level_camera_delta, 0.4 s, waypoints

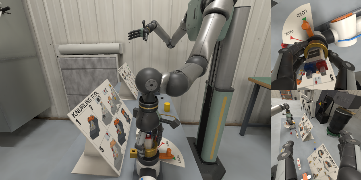R 19 -30 1117, -51 37 -78, -86 -21 46, 126, tips 0 -75 145, 23 74 147, 0 74 147, -23 74 147. L 35 339 354, 0 100 1, -54 1 -84, 59, tips 0 39 145, 23 -30 147, 0 -37 146, -23 -28 147. Base. Camera 475, -1 35 94, 100 3 0

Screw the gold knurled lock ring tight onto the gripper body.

R500500500 L500500500500518502485t500486498i500510498m500507499r500507499 B500500500
